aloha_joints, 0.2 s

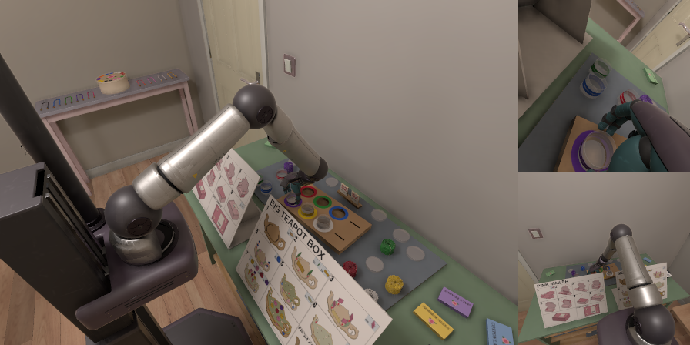R joints -1 64 2 79 52 47 -125, 581 131 58, 0 0 -100, 7 100 0, 55, tips 15 12 125, 24 82 126, 6 82 125, -10 40 66, -21 39 59. Torso joints 779. Base. Camera 113 -509 816, 36 70 -62, 86 -50 -7
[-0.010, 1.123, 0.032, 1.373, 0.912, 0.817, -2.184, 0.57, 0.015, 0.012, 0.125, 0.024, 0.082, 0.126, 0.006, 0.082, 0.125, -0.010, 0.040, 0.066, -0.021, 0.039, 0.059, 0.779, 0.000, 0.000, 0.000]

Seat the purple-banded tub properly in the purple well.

[-0.011, 1.123, 0.031, 1.371, 0.911, 0.818, -2.183, 0.49, 0.015, 0.013, 0.125, 0.024, 0.081, 0.126, 0.006, 0.081, 0.125, -0.010, 0.040, 0.067, -0.021, 0.039, 0.059, 0.779, 0.000, 0.000, 0.000]
